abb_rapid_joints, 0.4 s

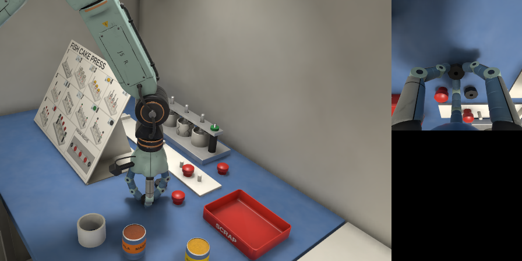R joints 27 33 114 7 28 -93, 386 -208 18, -1 1 -100, 50 86 0, 28, tips 0 -22 146, 19 10 146, -19 10 145. Torso joints 295. Base. Camera -19 -799 595, 60 65 -47, 76 -64 9
MoveAbsJ [27.3,33.2,113.5,6.5,28.2,-92.6], vmax, fine, tool0;
g_MoveTo 27.6;
Set_thumb [0.0,-22.4,145.5];
Set_index [19.1,9.6,145.6];
Set_middle [-19.2,9.9,145.1];
Set_torso [294.6];
Set_base [0.0,0.0,0.0];

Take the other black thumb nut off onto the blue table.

MoveAbsJ [27.3,33.4,113.5,6.5,28.1,-92.7], vmax, fine, tool0;
g_MoveTo 31.5;
Set_thumb [0.0,-25.7,145.7];
Set_index [22.1,10.7,145.7];
Set_middle [-21.6,11.0,145.4];
Set_base [0.0,-0.1,0.0];
